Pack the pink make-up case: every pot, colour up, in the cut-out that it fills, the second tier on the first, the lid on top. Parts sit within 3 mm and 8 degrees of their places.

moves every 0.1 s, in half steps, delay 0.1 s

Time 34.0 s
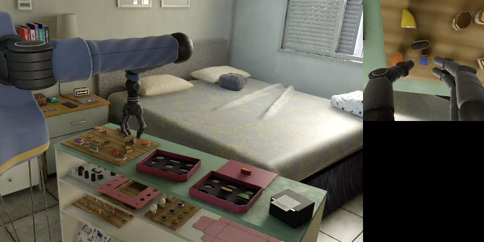C520 R445681694500600500413500549045t500465677i515533678m485533678e498553609

hold
R497496496
hold
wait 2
R497508498t500505500i500495500m500494500
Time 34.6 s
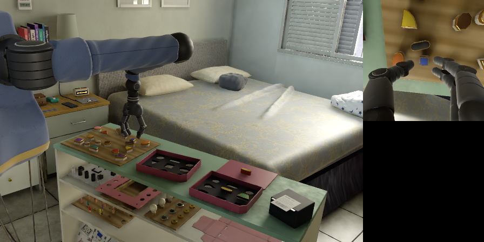C520 R445681694500600500413500549045t500465677i515533678m485533678e498553608

R496518500
R496524500t500505500i500495500m500494500
R497522501t500505500i500495500m500494500
R497516498t500505500i500495500m500494500
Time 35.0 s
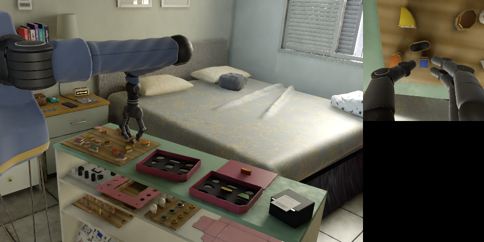C520 R445685694500600500413500549034t500471677i515528678m485527678e498556609

R497508498500500500500t500505500i500495500m500494500
Rt500505500i500495500m500494500
Rt500505500i500495500m500494500
Rt500499500i500495500m500499500
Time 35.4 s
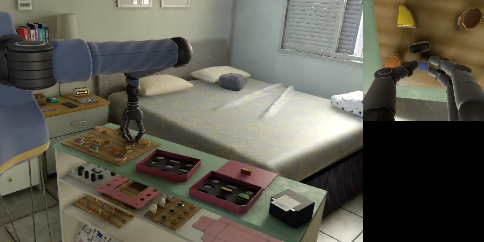C520 R445687693500600500413500549023t500476677i515523678m485521679e498558609

Rt500503499i500498499m500497499
Rt500507497i500496498m500494497
Rt500511496i500494497m500492497
Rt500511496
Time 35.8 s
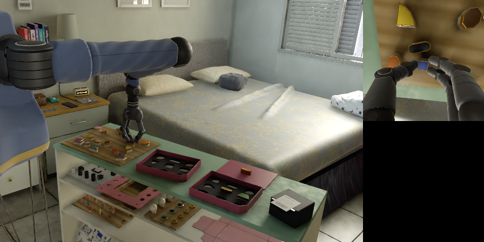C520 R445687693500600500413500549021t500477676i515521678m485520678e498558609

hold
Rt500510497
Ri500493498
R497498501
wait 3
R497484498
